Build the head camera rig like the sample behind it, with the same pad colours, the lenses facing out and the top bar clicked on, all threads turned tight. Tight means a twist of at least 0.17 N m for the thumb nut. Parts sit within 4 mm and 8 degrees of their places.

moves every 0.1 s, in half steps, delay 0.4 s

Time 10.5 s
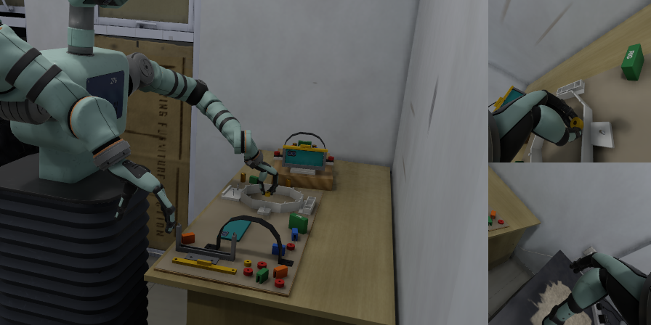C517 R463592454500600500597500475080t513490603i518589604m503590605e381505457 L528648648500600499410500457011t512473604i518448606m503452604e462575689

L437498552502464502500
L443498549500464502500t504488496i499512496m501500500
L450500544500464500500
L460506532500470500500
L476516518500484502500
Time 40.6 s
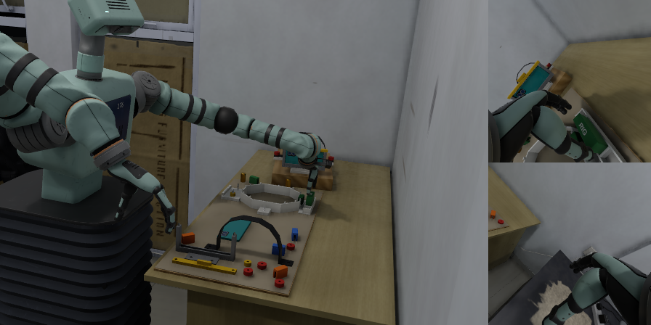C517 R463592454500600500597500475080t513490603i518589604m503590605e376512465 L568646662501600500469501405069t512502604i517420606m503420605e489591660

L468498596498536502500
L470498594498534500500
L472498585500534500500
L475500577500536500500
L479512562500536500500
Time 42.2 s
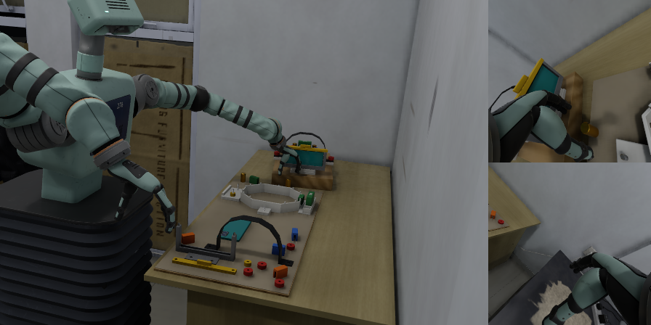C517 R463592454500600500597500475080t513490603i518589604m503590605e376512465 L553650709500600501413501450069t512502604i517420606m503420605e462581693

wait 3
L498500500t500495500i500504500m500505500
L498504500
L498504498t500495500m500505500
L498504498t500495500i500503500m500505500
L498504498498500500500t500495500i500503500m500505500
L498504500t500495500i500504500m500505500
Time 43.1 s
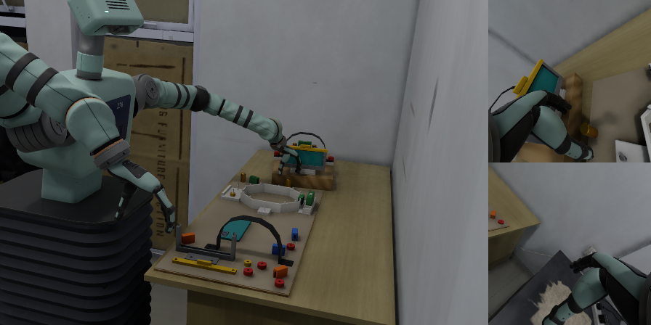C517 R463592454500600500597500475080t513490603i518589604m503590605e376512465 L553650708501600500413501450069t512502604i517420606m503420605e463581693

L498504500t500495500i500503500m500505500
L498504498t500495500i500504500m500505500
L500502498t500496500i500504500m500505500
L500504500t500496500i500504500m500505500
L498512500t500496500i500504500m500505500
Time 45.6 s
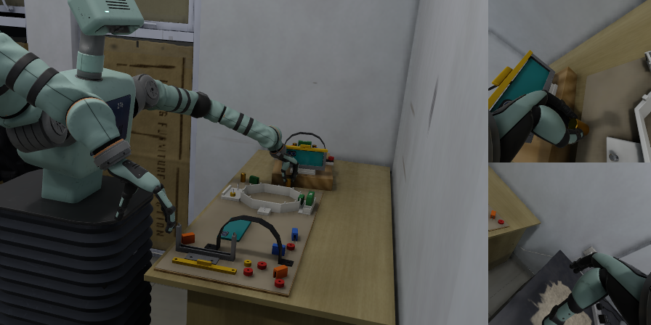C517 R463592454500600500597500475080t513490603i518589604m503590605e376512465 L553657708500600500413500450013t513477604i518449606m503452605e464586691

L536480416498528500500t501487496i499509497m500505498
L536490418500526500500
L535494422500526500500
L530496431498528500500
L526496442498528498500
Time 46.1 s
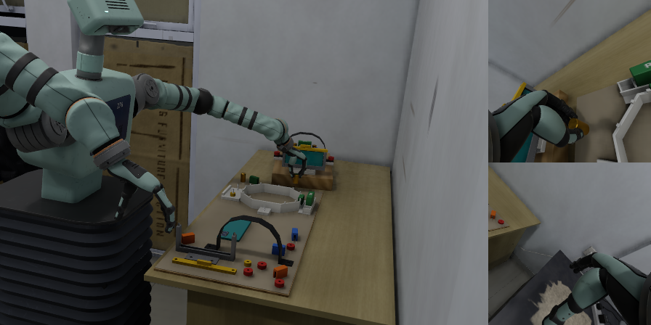C517 R463592454500600500597500475080t513490603i518589604m503590605e376512465 L560648694500600500405500469013t513476604i518449605m504452605e467583690

L519498453500524498500
L512508470500516498500
L504514485
L499510494
hold
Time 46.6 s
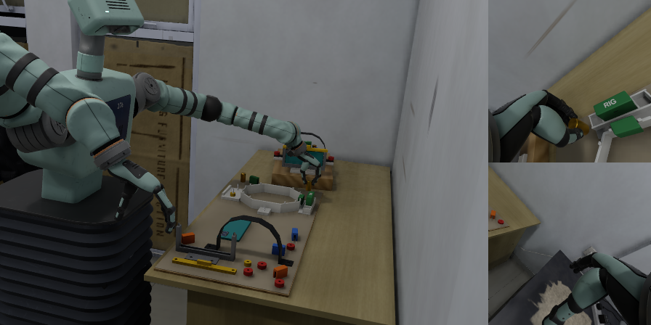C517 R463592454500600500597500475080t513490603i518589604m503590605e376512465 L570647674499600499400499495013t513476604i518449606m503452605e475587682

hold
hold
hold
hold
hold
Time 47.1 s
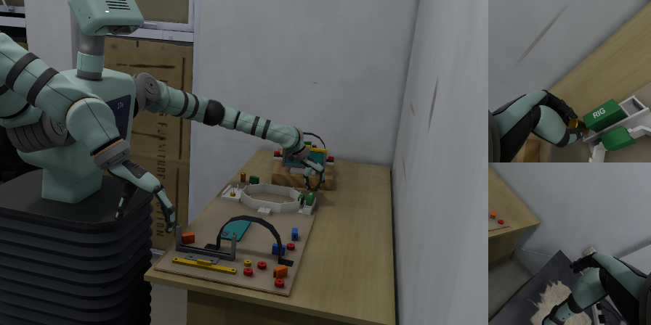C517 R463592454500600500597500475080t513490603i518589604m503590605e376512465 L571650670500600499400500502013t513476604i518449606m503452605e477590679

L498496502
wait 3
L496498499
L496500501500500498500
L498500500
L498500500
L498502498
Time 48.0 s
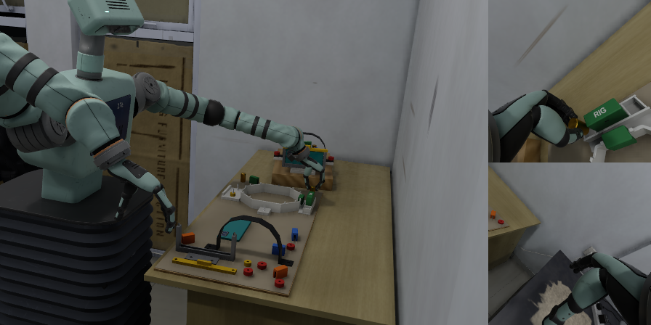C517 R463592454500600500597500475080t513490603i518589604m503590605e376512465 L572650670500600499400500502013t513476604i518449606m503452605e477590679

L498504498
L498506498
L498506498
hold
hold
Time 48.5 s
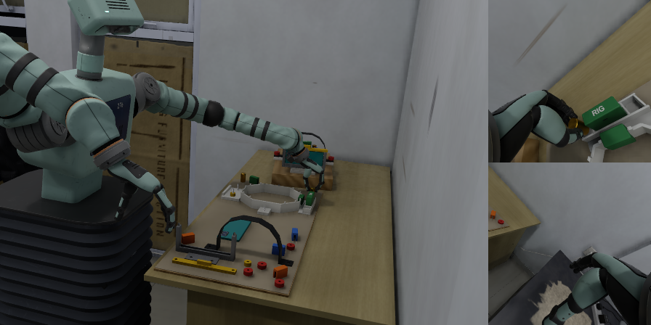C517 R463592454500600500597500475080t513490603i518589604m503590605e376512465 L571651670501600499400501502013t513476604i518449606m503452605e477590679

hold
L498496500
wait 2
L498506500
L498518500
L498516498
L498506498
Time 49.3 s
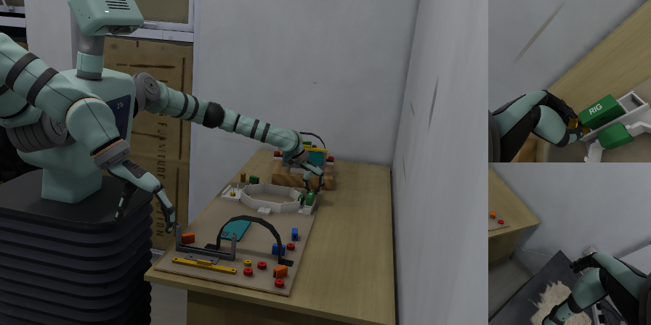C517 R463592454500600500597500475080t513490603i518589604m503590605e376512465 L571653670501600499400501502013t513476604i518449606m503452605e477591678

hold
L496498501
hold
hold
L498496500t501491498i500507498m500503499
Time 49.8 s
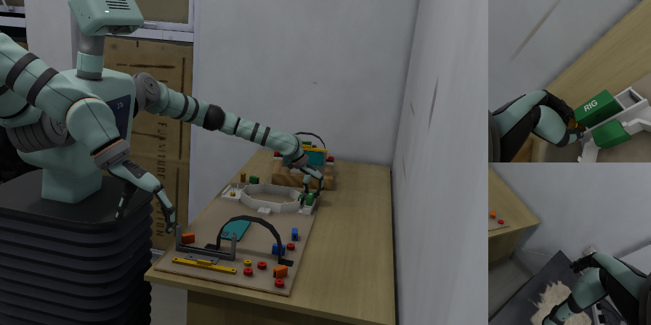C517 R463592454500600500597500475080t513490603i518589604m503590605e376512465 L572657670501600499400501502013t513476604i518449606m503452605e477593677

Lt500497499i500502499m500501499
Lt500501500i500499500m500499500
L498498500t500501500
Lt500501500i500498500m500498500
L498492500t500502500i500497500m500497500
L498478498t500506500i500493500m500493500e501484508
L498460498t500511500i500488500m500486500
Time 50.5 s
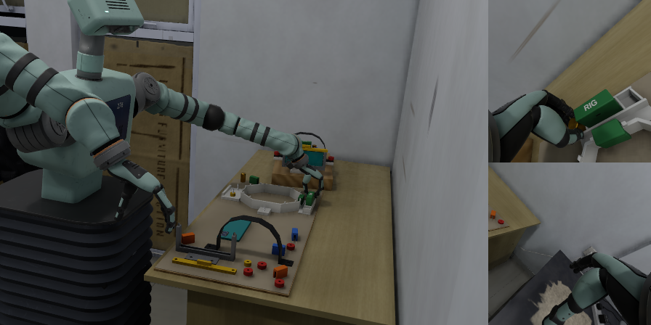C517 R463592454500600500597500475080t513490603i518589604m503590605e376512465 L571657670501600499400501502015t512477604i518448606m503451605e477593677

L498442498i500489500m500486500
L495430491t500505500
L486438462498508500500
L477456429500516500500
L474476409500518500500
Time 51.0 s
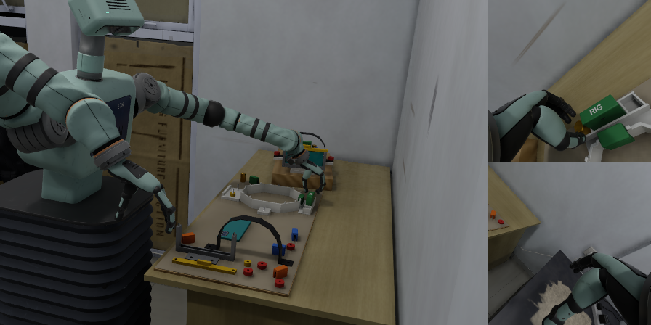C517 R463592454500600500597500475080t513490603i518589604m503590605e376512465 L571651670501600499400501502033t512485604i518439606m503441605e477590679

L471492401500518500500
L471498399500518500500
L471496399498518500500
L469496400498518500500
L469498400500518500500
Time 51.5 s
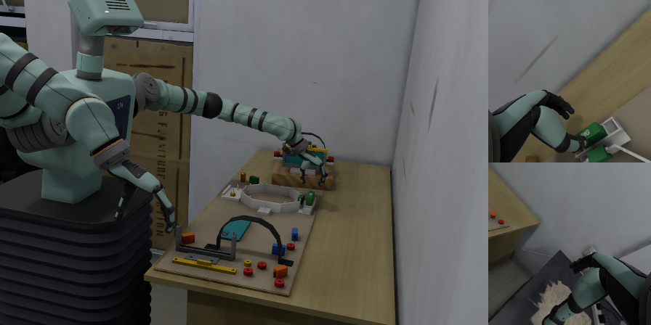C517 R463592454500600500597500475080t513490603i518589604m503590605e376512465 L568640657501600499401501511042t512488604i518434606m503434605e475584683

L471498399500520502500
L471496399500520502500
L471496399500518500500
L471496399500518500500
L469496400500518500500
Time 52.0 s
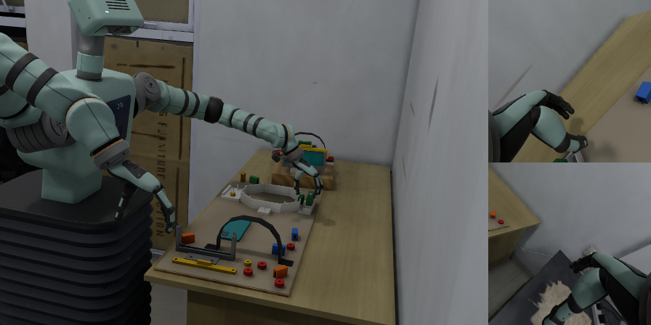C517 R463592454500600500597500475080t513490603i518589604m503590605e376512465 L559640626501600499404501529042t512488604i518434606m503434605e478587679

L469498401498518500500
L471498401498518500500
L471496401500518500500
L471496399500518500500
L469498401500518500500
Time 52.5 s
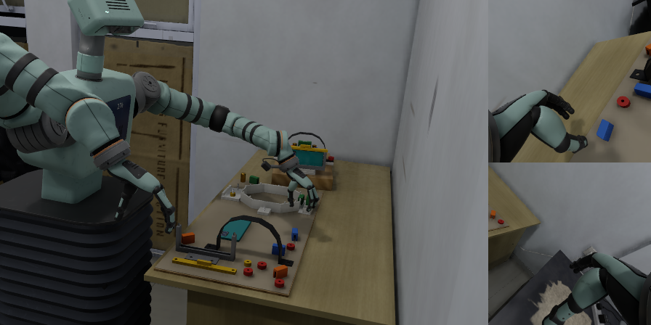C517 R463592454500600500597500475080t513490603i518589604m503590605e376512465 L552640601501600500410500544042t512488604i518434606m503434605e484592669

L469496401500518500500
L471496401500518500500e520502428
L471496401500518500500e515500425
L471498403498518500500e511502424
L473506413498518500500
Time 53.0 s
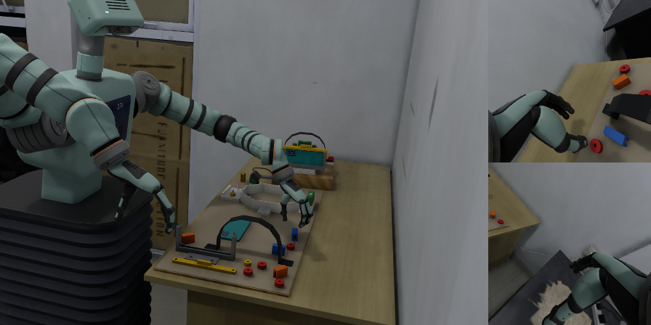C517 R463592454500600500597500475080t513490603i518589604m503590605e376512465 L544640573500600500419500559042t512488604i518434606m503434605e490596652

L477518429500518500500
L485532454500518498500
L491544477498518498500
L495540493498514500500
L498530498500508500500
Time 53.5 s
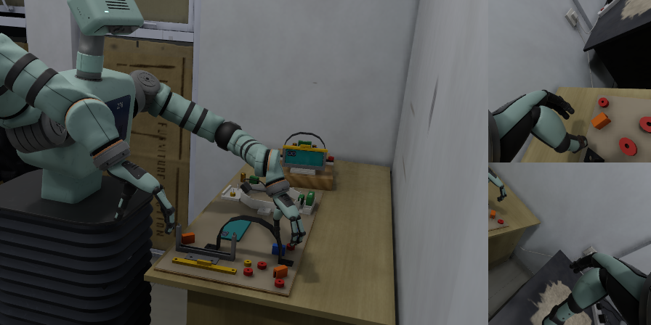C517 R463592454500600500597500475080t513490603i518589604m503590605e376512465 L536642544500600500432499573042t512488604i518434606m503434605e494597632

L498514500
hold
L498498502
hold
hold
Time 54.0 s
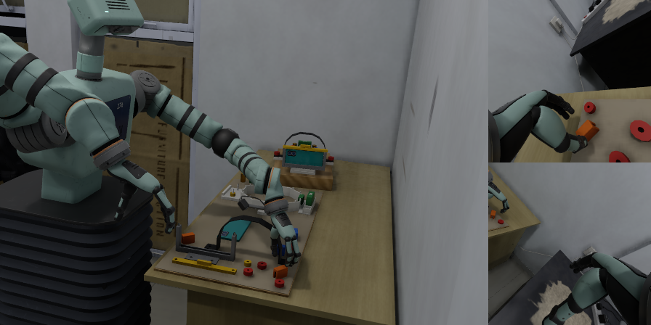C517 R463592454500600500597500475080t513490603i518589604m503590605e376512465 L535652539500600501441499581042t512488604i518434606m503434605e492601625

hold
L498496502
hold
L499496504
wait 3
L498512502t500494500i500506500m500505500
L501528504498502500500
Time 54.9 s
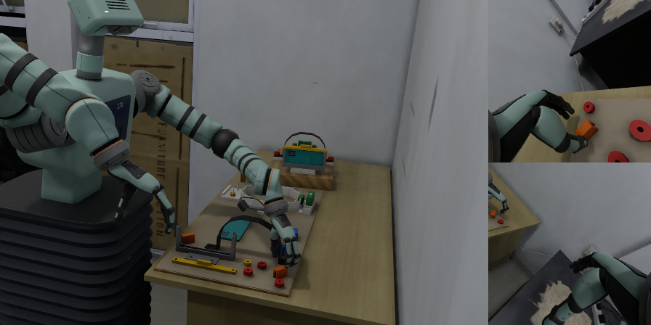C517 R463592454500600500597500475080t513490603i518589604m503590605e376512465 L535652539500600501441500581042t512488604i518434606m503434605e492602625

L501530504i500506500m500505500
L498524502t500495500i500506500m500505500
L498516502i500506500m500505500
L498508502t500496500i500507500m500505500
Lt500496500i500507500m500505500
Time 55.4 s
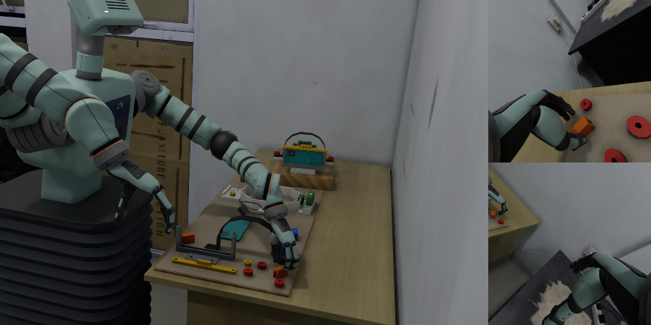C517 R463592454500600500597500475080t513490603i518589604m503590605e376512465 L535656539500600500442500581033t512484604i518439606m503438605e491603625

Lt500496500i500507500m500505500
Lt500495500i500507500m500505500
L498498502t500495500i500507500m500506500
Lt500501500i499502499m500506500
Lm500504500
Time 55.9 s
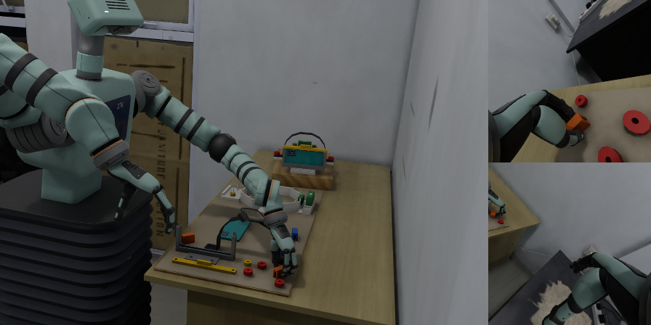C517 R463592454500600500597500475080t513490603i518589604m503590605e376512465 L535660539500600500442500581019t513478605i518448606m503445605e490605624

Lt501492498i499508497m500501499
Lt501485496i500510497m500501498
Lt502481495i499512497m500502498
Lt502483495i499512496m500504498
L498494502
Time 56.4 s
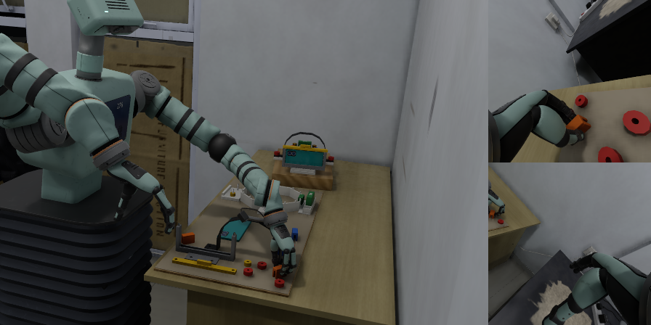C517 R463592454500600500597500475080t513490603i518589604m503590605e376512465 L535660539500600500442500581015t512479605i518452606m503451606e490605624

L499480504500496500500i499513495
L499462506500492500500
L500440514500484500500
L504424524500478500500
L506416538500474500500
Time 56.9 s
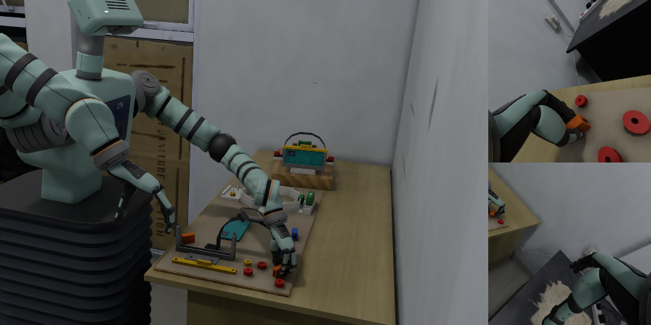C517 R463592454500600500597500475080t513490603i518589604m503590605e376512465 L535660539500600500441500581012t512476605i518452607m503450605e490605624

L506416554500472500500
L510440577500472500500
L515466597500474500500
L518484605500474500500
L516494609500472502500e485488577
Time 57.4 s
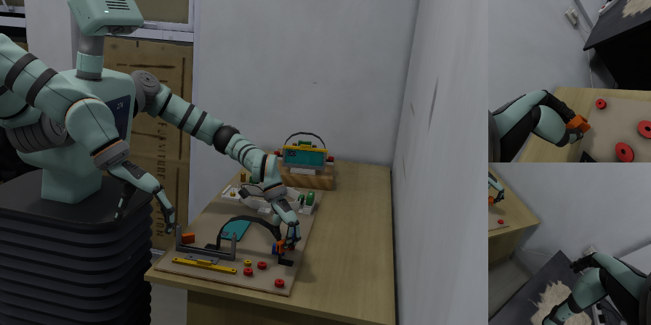C517 R463592454500600500597500475080t513490603i518589604m503590605e376512465 L536644544500600500429500570012t512476605i518452607m503450605e493600630

L516498609500472502500e481486574
L516500607502474500500e478486570
L516500607502474500500
L516498607500472500500
L516496607500472500500
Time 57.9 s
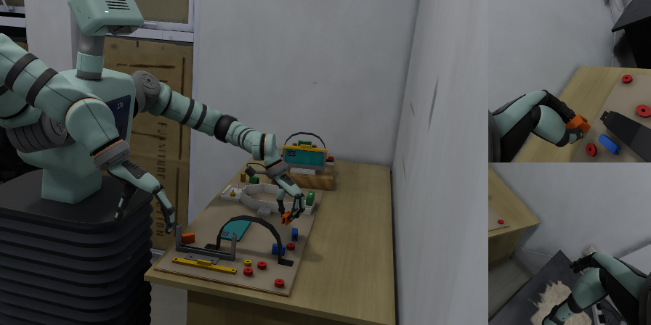C517 R463592454500600500597500475080t513490603i518589604m503590605e376512465 L540635569500600499413501549012t512476605i518452607m503450605e491596650

L518498607500474500500
L518498607500474502500
L516498607502472502500
L516496605502472500500
L516496607502474500500
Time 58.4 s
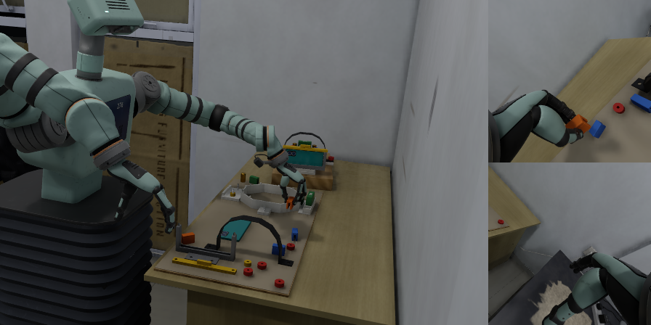C517 R463592454500600500597500475080t513490603i518589604m503590605e376512465 L546635601501600499403501523012t512476605i518452607m503450605e484592669

L516498607500474500500
L516498607500472500500
L516498605502472500500
L516496605502472498500
L516496605500474498500
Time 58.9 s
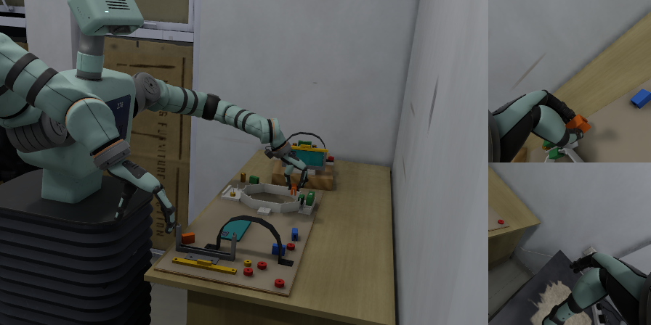C517 R463592454500600500597500475080t513490603i518589604m503590605e376512465 L551635631500600500400500498012t512476605i518452606m503450605e475585682

L515500603500474500500
L514514593502472500500
L512530577502472500500
L509538557500472500500
L506540540502476500500
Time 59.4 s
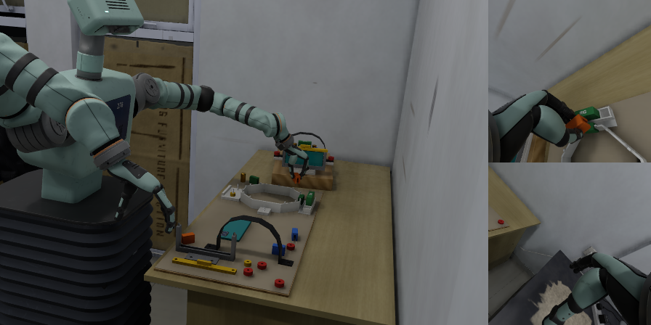C517 R463592454500600500597500475080t513490603i518589604m503590605e376512465 L556636660500600499404500472012t512476605i518452606m503450605e468580689

L502538524502484500500
L500530510502492498500
L498514502
L498502498500500500500
hold
